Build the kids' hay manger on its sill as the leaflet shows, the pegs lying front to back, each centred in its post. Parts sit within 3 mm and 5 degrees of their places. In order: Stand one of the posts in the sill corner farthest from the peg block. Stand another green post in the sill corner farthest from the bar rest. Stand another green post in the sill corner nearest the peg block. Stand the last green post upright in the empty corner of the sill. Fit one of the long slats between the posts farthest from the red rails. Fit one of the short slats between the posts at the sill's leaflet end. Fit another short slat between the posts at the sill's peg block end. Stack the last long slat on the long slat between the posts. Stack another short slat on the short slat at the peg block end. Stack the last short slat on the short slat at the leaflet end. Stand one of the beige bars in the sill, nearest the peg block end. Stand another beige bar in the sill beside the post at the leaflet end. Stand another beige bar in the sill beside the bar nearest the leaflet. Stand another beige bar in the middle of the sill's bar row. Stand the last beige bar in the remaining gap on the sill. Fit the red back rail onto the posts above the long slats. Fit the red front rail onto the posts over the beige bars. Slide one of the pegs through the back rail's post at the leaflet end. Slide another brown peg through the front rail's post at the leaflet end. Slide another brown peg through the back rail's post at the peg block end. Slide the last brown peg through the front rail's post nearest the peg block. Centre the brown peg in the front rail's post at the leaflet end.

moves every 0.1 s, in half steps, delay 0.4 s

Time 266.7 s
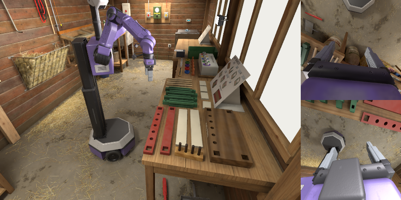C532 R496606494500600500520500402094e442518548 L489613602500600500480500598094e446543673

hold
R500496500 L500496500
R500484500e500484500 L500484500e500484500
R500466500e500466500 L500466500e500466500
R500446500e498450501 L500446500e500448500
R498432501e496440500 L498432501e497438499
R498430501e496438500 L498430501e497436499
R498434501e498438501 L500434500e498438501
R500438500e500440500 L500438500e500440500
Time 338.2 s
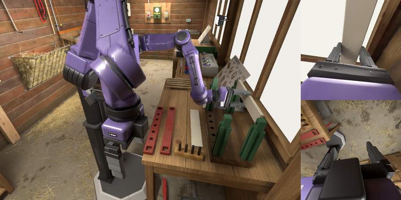C532 R488580316500600500467500406094e468491390 L615599411598499480501600500055e546547486

L498586501
L498592501
L498594501
L498596501
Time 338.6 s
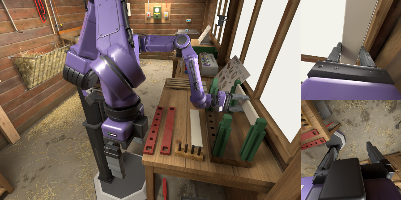C532 R487580316500600500467500406094e468491390 L615606411598499480501600500055e546551484

L498594501
L498592501
L498570501
L498544501
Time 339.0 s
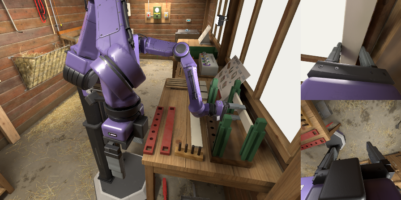C532 R488580316500600500467500406094e468491390 L615620411598499480501600500055e544561480

hold
hold
L500502500
hold
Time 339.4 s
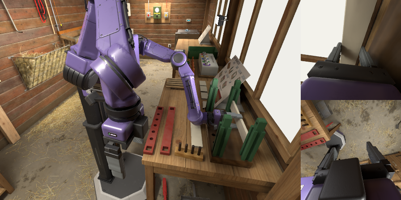C532 R488580316500600500467500406094e468491390 L615634411598499480501600500055e540574476

hold
hold
L500502500502500504510
L502506499501500508506
L504510500503500516500
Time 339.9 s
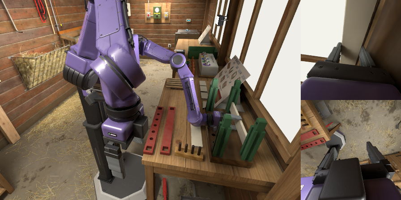C532 R488580316500600500467500406094e468491390 L615635411598499480501600500055e540575476

L506514499504500520500
L508514499503500523500
L506512499504500518500
L496508502501500513500
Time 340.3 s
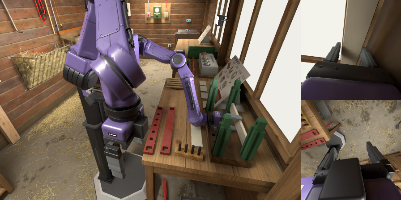C532 R488580316500600500467500406094e468491390 L615636411598502480498600501061e540575476

L486504504
L476502504
L466496506501500502500
L446480511
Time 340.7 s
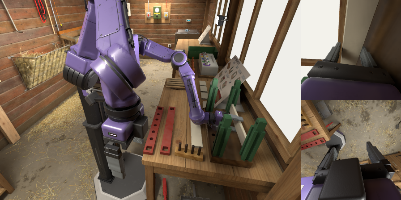C532 R488580316500600500467500406094e468491390 L616638411597513481487599503061e542573479

L426464515503502503500e519444518
L414458518517506508500e521424528
L409462521536512517507e521414532
L412468532553522525500
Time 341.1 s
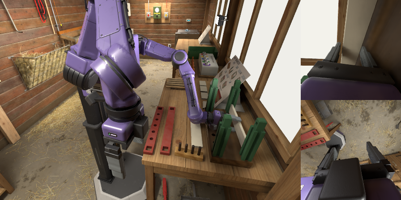C532 R488580316500600500467500406094e469491390 L611638411597515480485599503061e543570480

L415472544564528531500
L424476560567536534500
L432478574570542535500
L441482585567546534500
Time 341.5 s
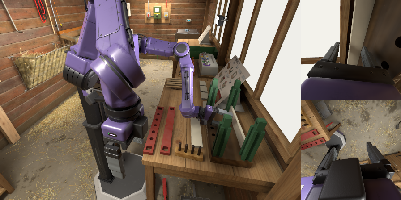C532 R487580316500600500467500406094e468491390 L598632414595524478479596517068e546558484

L447484593565550535500
L452486600563556534500
L458486604560560533500
L462488606556564532500
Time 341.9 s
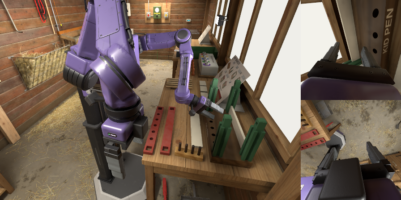C532 R487580316500600500467500406094e468491390 L588629424583548473471579554068e547542497

L465490609551566532500
L470492611547568532500
L474492614544572531500
L481494611536572528500
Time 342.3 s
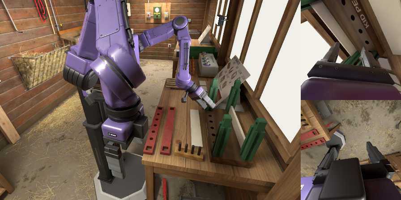C532 R488580316500600500467500406094e468491390 L582627438568568471479556580068e545531510

L491490609530570524500e414384363
L500486609527570521500e424414337
L507482615524572520500e445450356
L508486623524576520500e476486410
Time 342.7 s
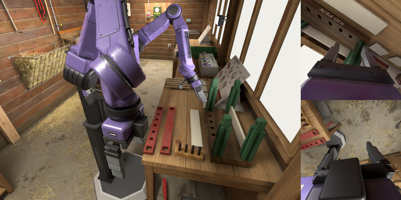C532 R488580316500600500467500406094e468491390 L576626457541586470509529595068e533512519

L507494630522580521500e505510463
L510500633517584519500e526524504
L515506633512586517500e539534529
L524510629508584508500
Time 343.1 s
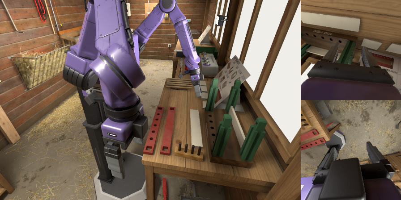C532 R487580315500600500467500406094e468491390 L576625471523593470537520590068e525502502

L533516625505584498500
L544522620501582488500
L553528616499582483500
L565538607497580479500
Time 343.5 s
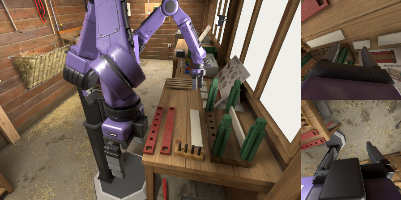C532 R488580316500600500467500406094e468491390 L578625490501596472571519568068e527504499

L576548593497578479500
L582554571497572479500e544586555
L581556550498562481500
L574554529498550486500
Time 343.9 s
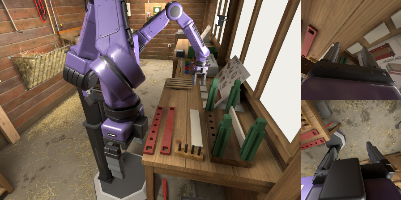C532 R487580316500600500467500406094e468491390 L585628508494596474594514531068e533511511

L565548513499538487500
L547536503499524492500
hold
hold
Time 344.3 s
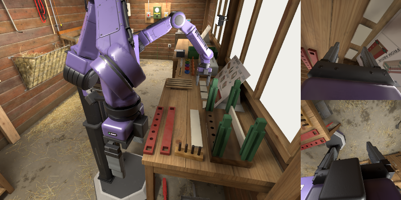C532 R488580316500600500467500406094e468491390 L598637520494597475599504490068e541526522

L504502498499502498500
L501500497
hold
hold
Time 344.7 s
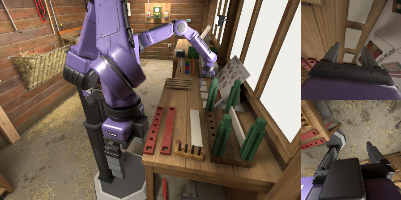C532 R488580316500600500467500406094e468491390 L604642521494597475598501480068e544534523

L500516496
L499538492
L497558488
L499570487
L499568487
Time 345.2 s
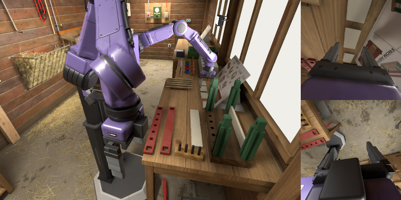C532 R487580316500600500467500406094e468491390 L604642520495597475598500479068e544534523

L498560490
L499542492
L498526496501500497500
L499514498
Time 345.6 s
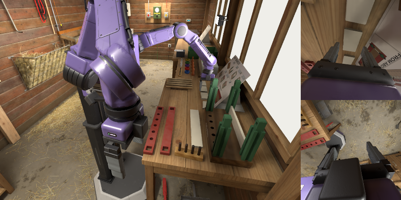C532 R487580316500600500467500406094e468491390 L604650519494597475598500479068e546541522

L499508498499500498480
hold
hold
hold
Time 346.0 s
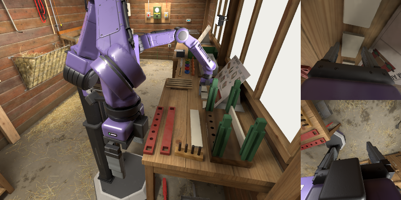C532 R488580316500600500467500406094e468491390 L604656518494597475598500479068e547545521

hold
L500496500500500500490
L500486500
L500468500
L500446500
L500428500e489444494
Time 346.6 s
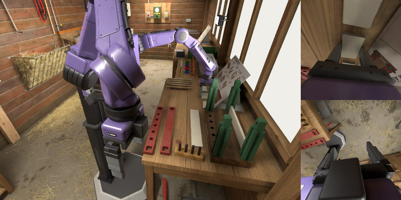C532 R487580316500600500467500406094e468491390 L604657517495597475598499479055e547545521

L498420501
L497432499
L500456500
hold
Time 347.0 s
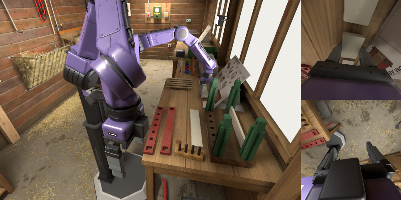C532 R488580316500600500467500406094e468491390 L604651517496597475598499479055e546540522

hold
L500498500
hold
hold
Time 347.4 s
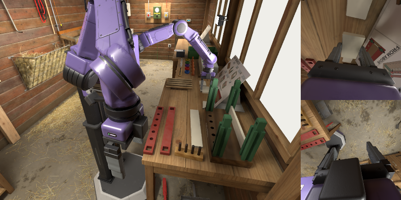C532 R487580316500600500467500406094e468491390 L604643517496597475598499479055e545534521

L506486489495492502500
L518468472487480506500
L531444451474466511500
L540424437465452515500
L540410428457444521500
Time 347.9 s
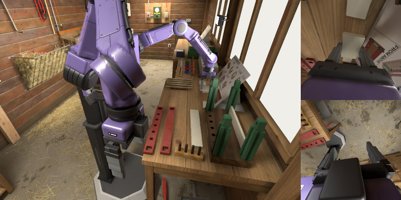C532 R487580316500600500467500406094e468491390 L604642517495597475598499479055e544533521

L539404424452440525500
L534402424448440531500
L529404426448440536500
L524404426446442541500
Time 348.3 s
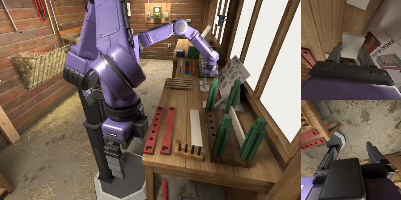C532 R488580316500600500467500406094e468491390 L607636512495593465600502493055e544533522

L521406428445446544500
L516408427445448548500
L512412429444452551500
L508414429444456555500
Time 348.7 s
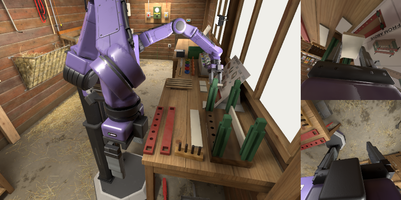C532 R487580316500600500467500406094e468491390 L613620499498579439594522525055e543533528

L503418427443460558500e496506515
L498422426444466562500
L495424424445470564500
L487432421445476564500
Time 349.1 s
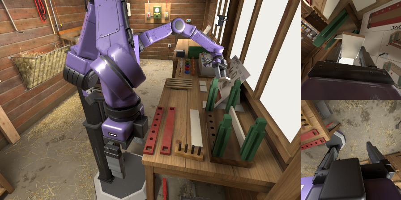C532 R487580316500600500467500406094e468491390 L616608489500561421578549538055e542534531

L479438417444478566500
L473450418449484562500
L468462422455490557500
L467476429466494546500
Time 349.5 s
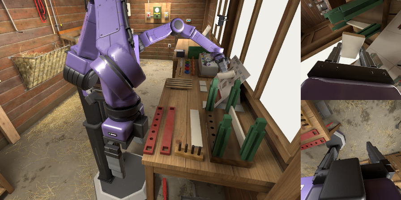C532 R488580316500600500467500406094e468491390 L616595478502536407550580532055e541535533

L466488438477496536500
L474494455487498525500
hold
hold
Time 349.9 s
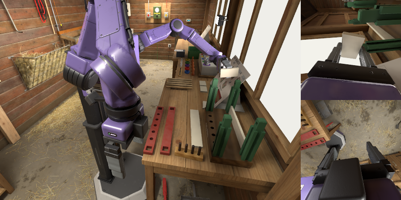C532 R487580316500600500467500406094e468491390 L612587464504508400514599508055e541537535

L497500497
hold
hold
L499502498
